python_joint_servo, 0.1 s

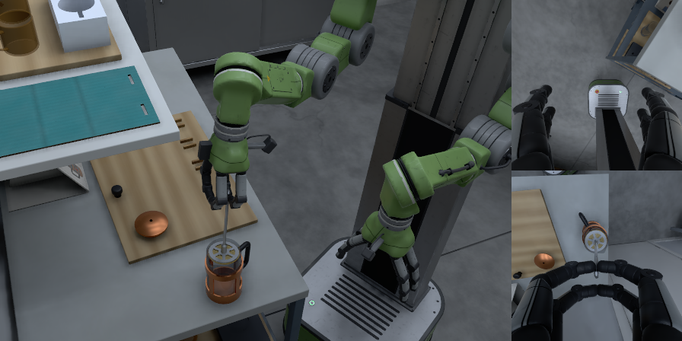R joints -8 6 73 43 125 142 71, 598 -128 1110, 21 3 -98, 48 87 13, 0, tips 18 -8 131, 18 8 131, -18 6 129, -18 -5 129. L joints -8 -32 78 66 122 146 -141, 435 145 986, 1 -2 -100, -2 -100 2, 126, tips 18 74 147, 18 -74 147, -18 -74 147, -18 74 147. Torso joints 800. Base. Camera 1134 373 1901, -57 -44 -69, -65 76 4
right.servo_j([-0.131, 0.103, 1.281, 0.756, 2.174, 2.486, 1.248])
right.gripper.move(0.000)
right.move_thumb(0.018, -0.008, 0.131)
right.move_index(0.018, 0.008, 0.131)
right.move_middle(-0.018, 0.006, 0.129)
right.move_ring(-0.018, -0.005, 0.129)
left.servo_j([-0.139, -0.559, 1.369, 1.160, 2.133, 2.549, -2.465])
left.gripper.move(0.126)
left.move_thumb(0.018, 0.074, 0.147)
left.move_index(0.018, -0.074, 0.147)
left.move_middle(-0.018, -0.074, 0.147)
left.move_ring(-0.018, 0.074, 0.147)
torso.move(0.800)
base.move(0.000, 0.000, 0.000)

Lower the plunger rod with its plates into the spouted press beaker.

right.servo_j([-0.131, 0.104, 1.278, 0.757, 2.176, 2.484, 1.249])
right.move_thumb(0.018, 0.001, 0.124)
right.move_index(0.016, -0.009, 0.119)
right.move_middle(-0.018, -0.006, 0.121)
right.move_ring(-0.018, 0.007, 0.121)
